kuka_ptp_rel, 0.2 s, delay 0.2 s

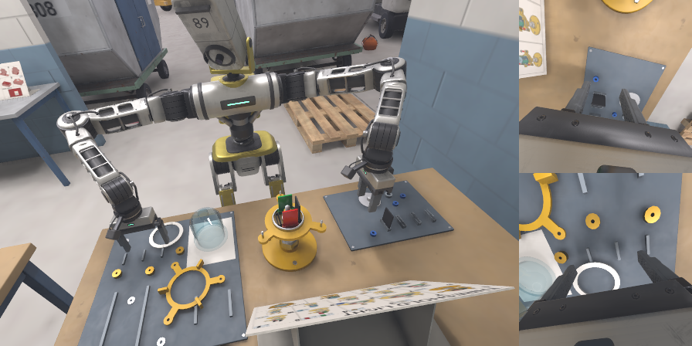R joints 107 75 -124 112 -95 67 -143, 395 -358 51, 9 1 -100, 0 -100 -1, 110. L joints 111 56 -116 95 -78 80 -55, 466 306 140, 0 -1 -100, -100 0 0, 54. Torso joints 369. Base. Camera 928 -24 676, -78 6 -63, 16 98 -10

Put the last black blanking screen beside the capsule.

R: PTP_REL {A1 0.07, A2 0.04, A3 0.03, A4 0.04, A5 0.03, A6 0.09, A7 -0.01}
L: PTP_REL {A1 0.58, A2 1.82, A3 -2.93, A4 -2.13, A5 -0.31, A6 -1.81, A7 -3.71}
